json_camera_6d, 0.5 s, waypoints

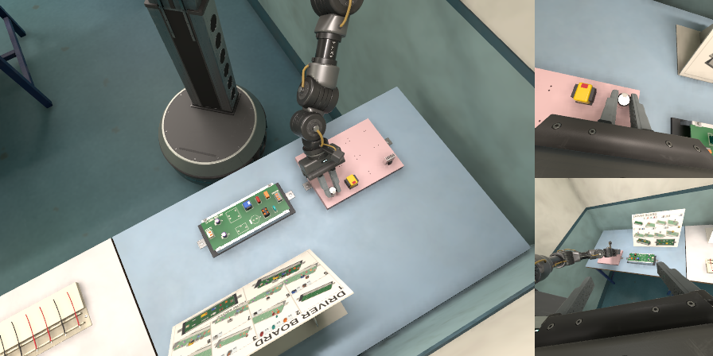R -412 -386 634, 72 62 31, -60 78 -15, 110. L 182 34 1033, 38 81 45, -87 47 -11, 20. Camera 1037, -7 -36 -93
{"right": {"position": [-0.412, -0.386, 0.634], "rotation": [0.340, 0.077, -0.937, -0.604, 0.782, -0.155], "gripper": 0.110}, "left": {"position": [0.182, 0.034, 1.033], "rotation": [0.304, 0.346, -0.888, -0.874, 0.473, -0.114], "gripper": 0.020}}

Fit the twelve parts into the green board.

{"right": {"position": [-0.412, -0.386, 0.634], "rotation": [0.339, 0.077, -0.938, -0.605, 0.781, -0.155], "gripper": 0.110}, "left": {"position": [0.169, 0.026, 1.001], "rotation": [0.255, 0.369, -0.893, -0.907, 0.412, -0.089], "gripper": 0.000}}
